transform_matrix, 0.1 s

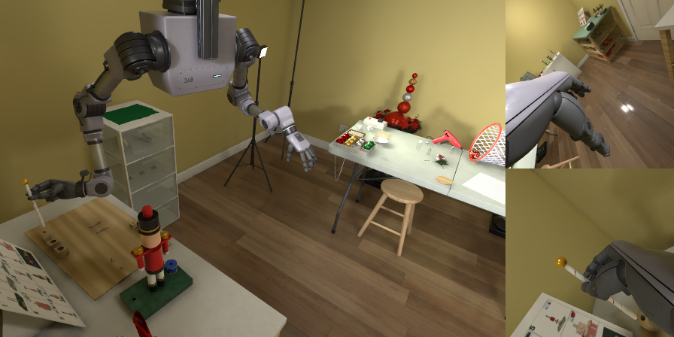R -134 -577 213, 20 -98 -1, -98 -20 0, 5, tips 15 37 124, 21 57 125, 5 56 125, -12 43 56, -28 40 52. L 306 344 239, 10 12 -99, -99 6 -9, 96, tips 15 12 123, 26 -105 124, 5 -106 125, -16 -106 122, -40 -102 103. Base. Camera 987 -636 898, -60 61 -51, 68 73 7
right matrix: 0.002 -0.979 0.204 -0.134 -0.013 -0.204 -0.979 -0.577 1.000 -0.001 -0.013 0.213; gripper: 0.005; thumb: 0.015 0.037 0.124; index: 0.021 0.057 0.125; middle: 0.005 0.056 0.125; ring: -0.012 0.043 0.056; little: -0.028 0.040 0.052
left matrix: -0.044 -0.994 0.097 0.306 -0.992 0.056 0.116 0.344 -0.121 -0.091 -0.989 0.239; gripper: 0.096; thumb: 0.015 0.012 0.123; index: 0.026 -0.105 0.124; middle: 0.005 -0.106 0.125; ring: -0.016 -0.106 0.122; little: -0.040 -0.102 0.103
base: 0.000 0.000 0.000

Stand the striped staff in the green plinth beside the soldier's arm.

right matrix: 0.005 -0.956 0.293 -0.108 -0.003 -0.293 -0.956 -0.569 1.000 0.004 -0.005 0.239; gripper: 0.000; thumb: 0.017 0.051 0.119; index: 0.020 0.050 0.123; middle: 0.005 0.048 0.121; little: -0.027 0.040 0.052
left matrix: -0.044 -0.994 0.097 0.306 -0.992 0.055 0.117 0.344 -0.122 -0.091 -0.988 0.240
